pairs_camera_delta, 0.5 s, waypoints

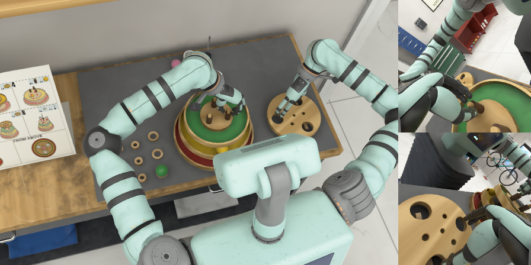R 286 -84 1356, -6 44 89, -71 61 -35, 78, tips 13 -6 104, 18 85 106, 4 85 105. L 82 -61 1203, -3 43 90, -100 -4 -2, 18, tips 12 -24 105, 20 -54 106, 5 -55 105. Base. Camera 1226, 5 -45 -89

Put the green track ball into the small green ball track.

R: position x=+0 y=+0 z=+0 rotation rx=-0.1 ry=+0.1 rz=+0.2 grip=+1 thumb thumb_x=+0 thumb_y=+0 thumb_z=+0 index index_x=+0 index_y=+0 index_z=+0 middle middle_x=+0 middle_y=+0 middle_z=+0 | L: position x=-68 y=+25 z=-51 grip=+30 thumb thumb_x=+0 thumb_y=+15 thumb_z=+0 index index_x=+0 index_y=-16 index_z=+0 middle middle_x=+0 middle_y=-15 middle_z=+0 | base forward=+0 left=+0 turn_left=+0.0
